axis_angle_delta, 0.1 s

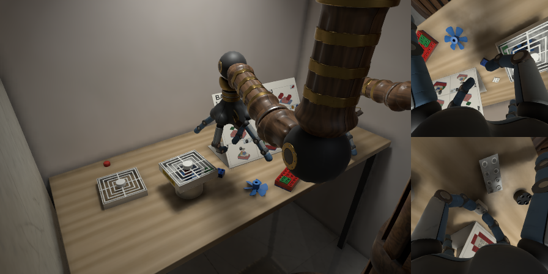R 447 -390 785, 0 0 -100, -2 100 0, 25, tips 0 -22 163, 137 0 165, 0 22 163, -140 0 163. L 479 117 919, 0 0 -100, -32 95 0, 41, tips 0 31 163, 146 0 157, 0 -30 162, -146 0 158. Base. Camera -142 609 1432, 73 -46 -51, -54 -84 -2

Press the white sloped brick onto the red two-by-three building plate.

right position: -1.6 0.8 3.0; rotation: 0.01 0.01 -1.00 7.0; gripper: 1.0; thumb: 0.0 0.7 -0.4; index: -0.3 0.0 0.2; middle: 0.0 -1.0 -0.6; ring: 0.2 0.0 0.2
left position: 0.0 0.0 0.0; gripper: 4.2; thumb: 0.0 0.0 0.0; index: 0.0 0.0 0.0; middle: 0.0 0.0 0.0; ring: 0.0 0.0 0.0
base: 0.0 0.0 0.0
